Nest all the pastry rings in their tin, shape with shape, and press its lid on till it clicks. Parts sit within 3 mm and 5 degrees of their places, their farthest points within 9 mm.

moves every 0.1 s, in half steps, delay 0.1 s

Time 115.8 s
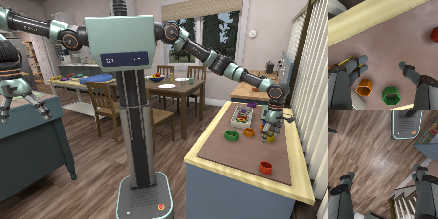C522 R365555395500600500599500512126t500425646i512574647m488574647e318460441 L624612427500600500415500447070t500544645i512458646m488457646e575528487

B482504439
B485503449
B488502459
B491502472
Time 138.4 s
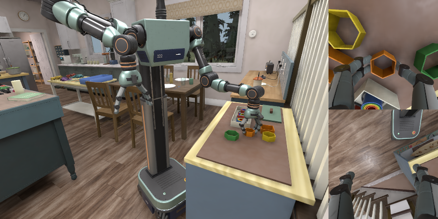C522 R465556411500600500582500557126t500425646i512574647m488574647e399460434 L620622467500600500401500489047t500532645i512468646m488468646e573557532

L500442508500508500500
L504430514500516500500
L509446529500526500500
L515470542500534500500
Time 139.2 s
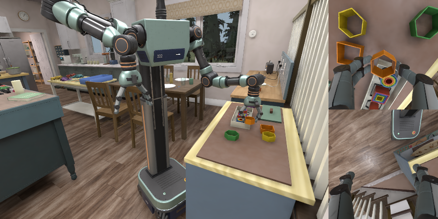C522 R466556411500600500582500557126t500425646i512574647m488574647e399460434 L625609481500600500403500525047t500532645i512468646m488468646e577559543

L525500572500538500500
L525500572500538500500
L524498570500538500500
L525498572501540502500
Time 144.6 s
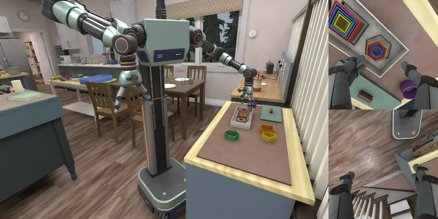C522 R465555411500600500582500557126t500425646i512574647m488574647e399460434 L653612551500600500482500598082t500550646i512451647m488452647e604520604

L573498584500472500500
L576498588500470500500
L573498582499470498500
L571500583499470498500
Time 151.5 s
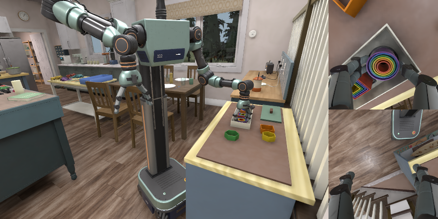C522 R465555411500600500582500557126t500425646i512574647m488574647e399460434 L623622502500600500405500469061t500540645i512462647m488461646e576560566

hold
hold
L501456502
L501422502
L501436502
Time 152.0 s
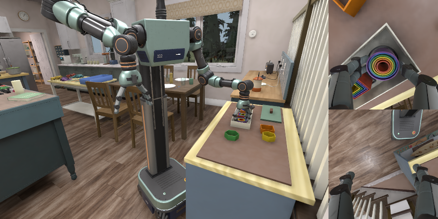C522 R465555411500600500582500557126t500425646i512574647m488574647e399460434 L623617502501600500405500469061t500540645i512462647m488461646e578559568

hold
L499500502
L501504502
hold
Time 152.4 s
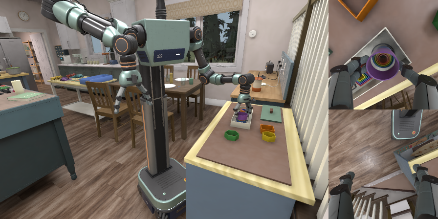C522 R465555411500600500582500557126t500425646i512574647m488574647e399460434 L623612502500600500405500469061t500540645i512462647m488461646e579559568

hold
hold
L499500502
L498504501
L500508500
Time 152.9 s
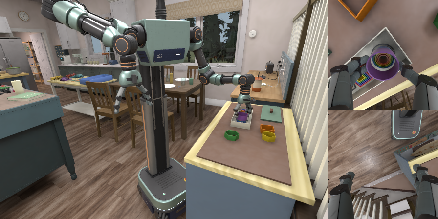C522 R465555411500600500582500557126t500425646i512574647m488574647e399460434 L623613502500600500405500469061t500540645i512462647m488461646e579559568

L500510500
L500510500
L499510502
L499510502
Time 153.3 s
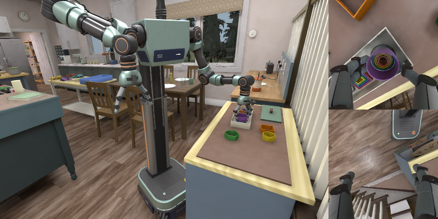C522 R465555411500600500582500557126t500425646i512574647m488574647e399460434 L623615502500600500405500469061t500540645i512462647m488461646e578559568

L499510502
L501510502
L501510502
L501512502
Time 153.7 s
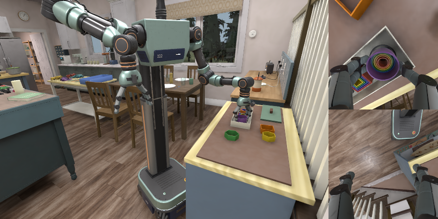C522 R465555411500600500582500557126t500425646i512574647m488574647e399460434 L623618502500600500405500469061t500540645i512462647m488461646e577559567

L499512502
L499510502
L501510502
L501510502
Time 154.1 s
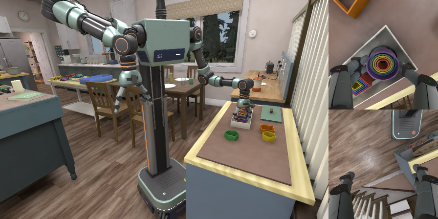C522 R465555411500600500582500557126t500425646i512574647m488574647e399460434 L623620502500600500405500469061t500540645i512462647m488461646e577560567

L501510502
L499508502
hold
hold
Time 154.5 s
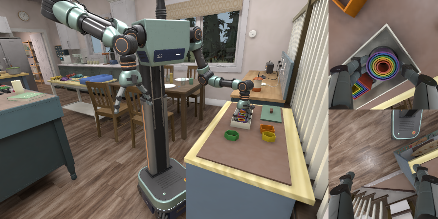C522 R465555411500600500582500557126t500425646i512574647m488574647e399460434 L623622502500600500405500469061t500540645i512462647m488461646e576560566

hold
L501500502t500493499i500506499m500506499
Lt500499500i500501500m500501500
Lt500501500i500499500m500499500
Lt500502500i500497500m500497500
Lt500503500i500496500m500496500
L500492500t500505500i500494500m500494500
L501462498500508500500
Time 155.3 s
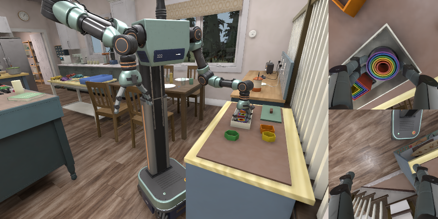C522 R465555411500600500582500557126t500425646i512574647m488574647e399460434 L623623502500600500405500469066t500542645i512459647m488459646e576560566

L508432492500516500500i500497500m500497500
L522440480500526500500
L533468469501534502500
L546488453501538502500
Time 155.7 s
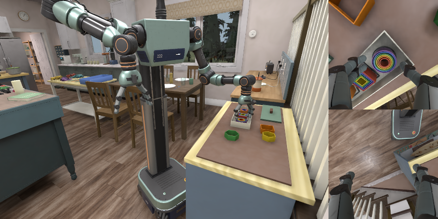C522 R465555411500600500582500557126t500425646i512574647m488574647e399460434 L625613500501600500402501479075t500546645i512455647m488455647e580559565

L555496442500538500500
L559498439500538500500
L557498440500538500500
L559496439498538499500
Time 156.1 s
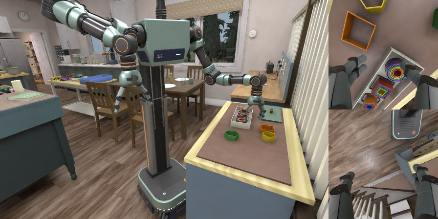C522 R466556411500600500582500557126t500425646i512574647m488574647e399460434 L637612487499600501400499509075t500546645i512455647m488455647e587554546

L559500441498538499500
L551510450499536498500
L536518464499532498500
L518516481499520498500
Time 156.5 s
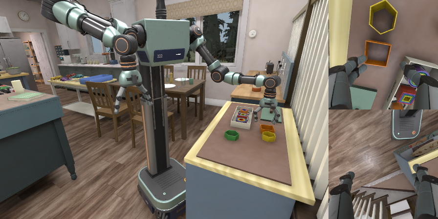C522 R466555411500600500582500557126t500425646i512574647m488574647e399460434 L648613476499600500405499532075t500546645i512455647m488455647e593548533

L507508496
hold
L499500504498500501500
L499498502
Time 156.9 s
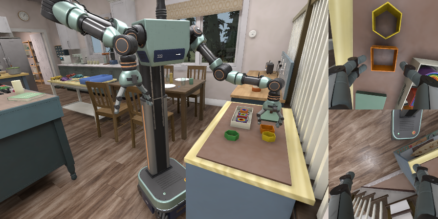C522 R466555411500600500582500557126t500425646i512574647m488574647e398460434 L650615474500600500409500541075t500546645i512455647m488455647e594545529

L499498502500500500500
hold
L499502502t500502500i500498500m500498500
L499518502
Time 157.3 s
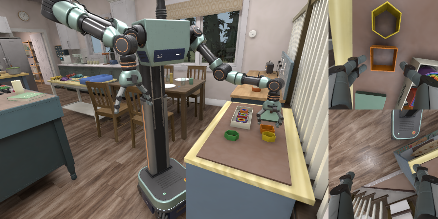C522 R466555411500600500582500557126t500425646i512574647m488574647e399460434 L650615474500600500409500541075t500546645i512455647m488455647e594545529

L499534502500502500500
L499538502
L500528500
L498516501
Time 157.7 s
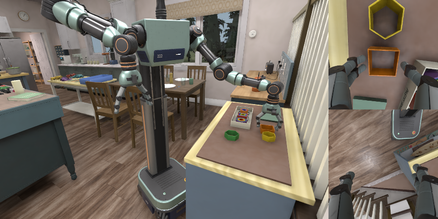C522 R466555411500600500582500557126t500425646i512574647m488574647e398460434 L650621474500600500409500542078t500548645i512453647m488453647e594544527

hold
hold
hold
hold
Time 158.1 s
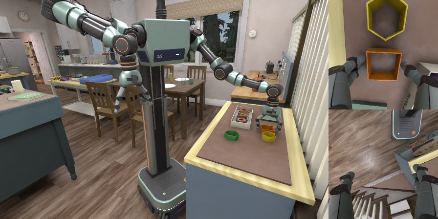C522 R466555411500600500582500557126t500425646i512574647m488574647e398460434 L650623473500600500409500542078t500548645i512453647m488453647e594543526

hold
Lt500494500i500505500m500505500
hold
Lt500495500i500505500m500505500
Lt500495500i500505500m500505500
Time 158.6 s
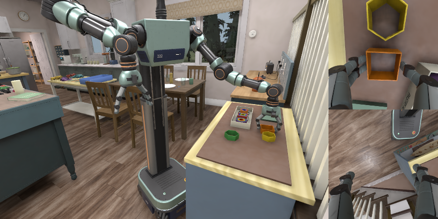C522 R466555411500600500582500557126t500425646i512574647m488574647e399460434 L650623473500600500409500542070t500543645i512457647m488457647e594543526

Lt500496500i500505500m500505500
Lt500499500i500501500m500501500
Lt500496500i500503500m500503500
Lt500491499i500506499m500506499
Lt500488498i500508499m500508499
Li500508499
L501490504t500488498i500510499m500510499
L501474504
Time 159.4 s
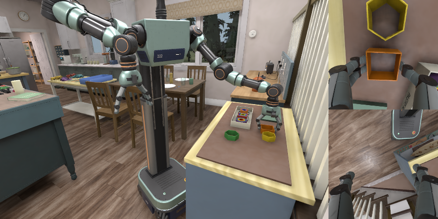C522 R466555411500600500582500557126t500425646i512574647m488574647e399460434 L650623473500600500409500542063t500540645i512460646m488460646e594543526

L500452506500504500500
L496432509500510500500
L494434516500520500500
L492458525500530500500
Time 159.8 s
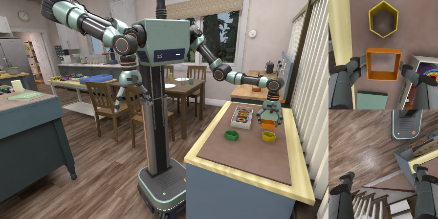C522 R466555411500600500582500557126t500425646i512574647m488574647e398460434 L650613474500600500411500546063t500540645i512460646m488460646e594545530

L490480534500538500500
L488494540500540500500
L487498545501538502500
L487498545501538502500
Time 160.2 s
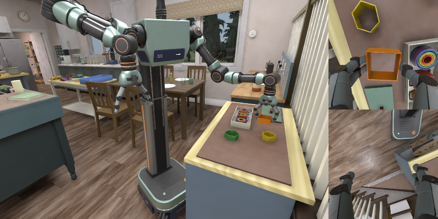C522 R466555411500600500582500557126t500425646i512574647m488574647e399460434 L647609482500600500429500570063t500540645i512460646m488460646e592550541

L487498547500538500500
L485500545500538500500
L485500547500538500500
L487498547500538500500
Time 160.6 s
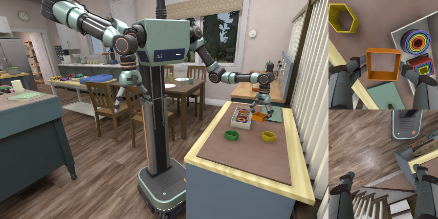C522 R466555411500600500582500557126t500425646i512574647m488574647e399460434 L644609491500600500450500587063t500540645i512460646m488460646e591553551

L487498547501538502500
L485498547501540502500
L485500545500540500500
L487500545500538500500
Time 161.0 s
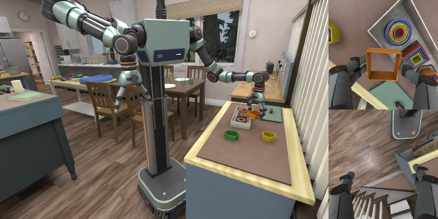C522 R466555411500600500582500557126t500425646i512574647m488574647e399460434 L642609500500600500474500596063t500540645i512460646m488460646e591553560

L487498545500538500500
L485498545501538502500
L485498547501538502500
L487498547500538500500
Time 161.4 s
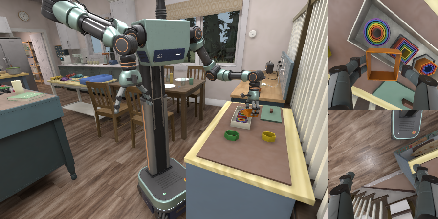C522 R465555411500600500582500557126t500425646i512574647m488574647e399460434 L639609509500600501501499600063t500540645i512460646m488460646e591552571

L487498545498538501500
L485500545500538500500
L486502543500538500500
L489508538500536500500
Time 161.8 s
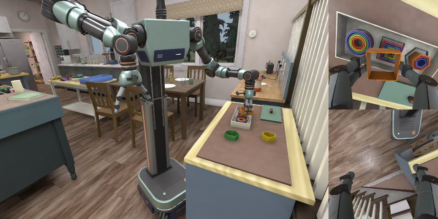C522 R466555411500600500582500557126t500425646i512574647m488574647e399460434 L636609518500600500528500596063t500540645i512460646m488460646e592548583

L491512529500532500500
L494514518500524500500
L498510509500514500500
L499506504500506500500
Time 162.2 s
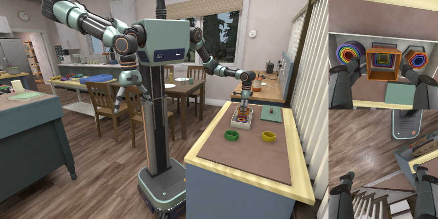C522 R465555411500600500582500557126t500425646i512574647m488574647e399460434 L635612523500600500548500588063t500540645i512460646m488460646e592545589

hold
L498500501
hold
hold
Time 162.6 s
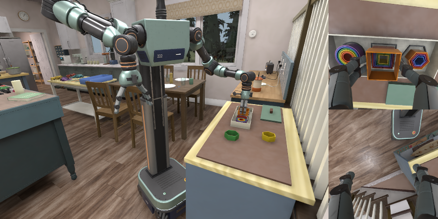C522 R465555411500600500582500557126t500425646i512574647m488574647e399460434 L635613523500600500549500587063t500540645i512460646m488460646e592545589

hold
L499500502
L497504503499502502500
L495508503
L497510503
L499510502
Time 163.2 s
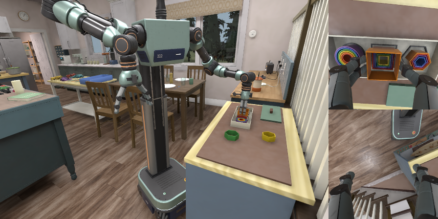C522 R466555411500600500582500557126t500425646i512574647m488574647e399460434 L634614523499600500550501587063t500540645i512460646m488460646e591546589

L501510502
L501510502
L501510502
L501510502
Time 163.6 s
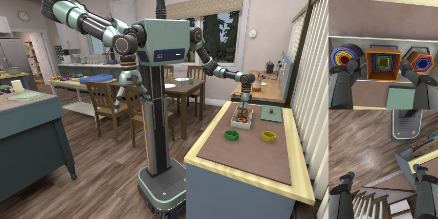C522 R466555411500600500582500557126t500425646i512574647m488574647e399460434 L634617523499600500549501587063t500540645i512460646m488460646e590547588

L499510502
L499510502
L501510502
L501510502
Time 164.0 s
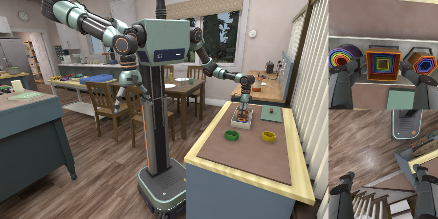C522 R466555411500600500582500557126t500425646i512574647m488574647e399460434 L634619523499600500550501587063t500540645i512460646m488460646e589548588

L501510502
L499510502
L498510501
L498508501
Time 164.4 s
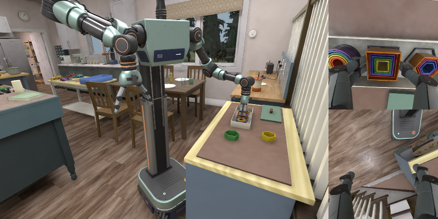C522 R466555411500600500582500557126t500425646i512574647m488574647e399460434 L634621523499600500550501587063t500540645i512460646m488460646e588549587

hold
L501500502
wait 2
L499498502
L499494502
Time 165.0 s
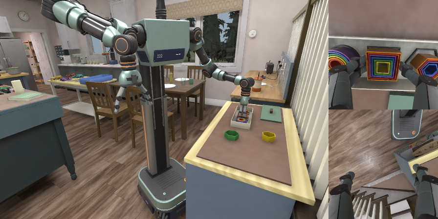C522 R465555411500600500582500557126t500425646i512574647m488574647e399460434 L634623523499600500550501587063t500540645i512460646m488460646e588549586

L501488502
L501486502
L499486502
L499486502
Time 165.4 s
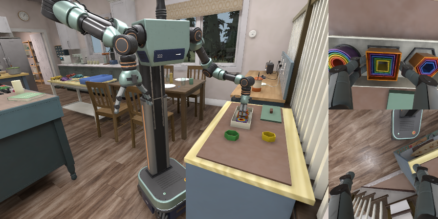C522 R466555411500600500582500557126t500425646i512574647m488574647e399460434 L634620523499600500549501587063t500540645i512460646m488460646e589548587

L501488502
L503492505
L504496507
hold
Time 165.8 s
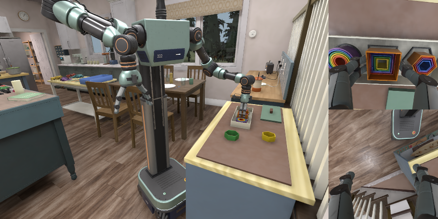C522 R465555411500600500582500557126t500425646i512574647m488574647e399460434 L635619524499600500550501587063t500540645i512460646m488460646e590547588

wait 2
L498498501
L499498496
L498498492
hold
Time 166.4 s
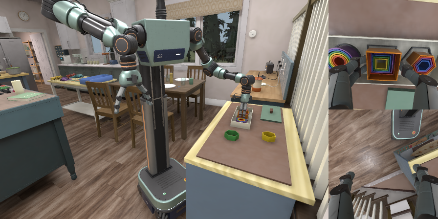C522 R465555411500600500582500557126t500425646i512574647m488574647e399460434 L635619523499600500550501587063t500540645i512460646m488460646e590547587

L500498500
hold
hold
L497498503
L494498502
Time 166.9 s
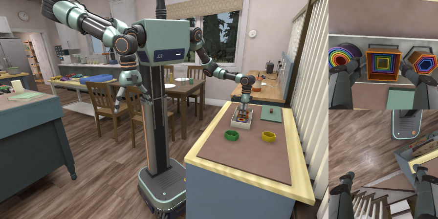C522 R465555411500600500582500557126t500425646i512574647m488574647e399460434 L635619523499600500550501587063t500540645i512460646m488460646e590548587

hold
hold
L499498502
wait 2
L501502504
L501506504
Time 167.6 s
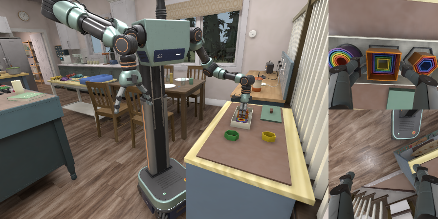C522 R466555411500600500582500557126t500425646i512574647m488574647e399460434 L634619523499600500550501587063t500540645i512460646m488460646e589548587

L499508502
L498510501
L498510501
L500510500
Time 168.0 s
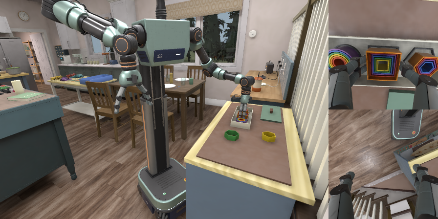C522 R466555411500600500582500557126t500425646i512574647m488574647e399460434 L635621523499600500549501587063t500540645i512460646m488460646e589548587

L501508502
L499504502
hold
hold
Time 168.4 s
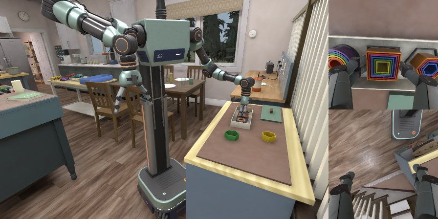C522 R465555411500600500582500557126t500425646i512574647m488574647e399460434 L635622523499600500550501587063t500540645i512460646m488460646e588549586

hold
L499500502t500493500i500506500m500506500
L501502502t500499500i500501500m500501500
Lt500501500i500499500m500499500
L501500502t500502500i500497500m500497500
Lt500503500i500496500m500496500
L501492502t500507500i500494500m500494500
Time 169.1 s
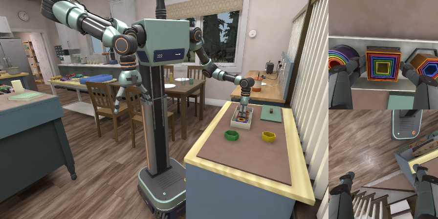C522 R465555411500600500582500557126t500425646i512574647m488574647e399460434 L635623523499600500550501587067t500542645i512458647m488458646e588549586

L502462501t500506500i500496500m500496500
L507434502501500498500t500504500
L509442502
L507468504
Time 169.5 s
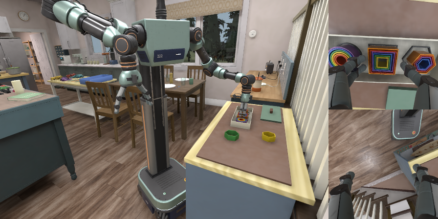C522 R466555411500600500582500557126t500425646i512574647m488574647e399460434 L635616523500600500549500587077t500548645i512453647m488454646e591546588

L505488503
hold
hold
hold
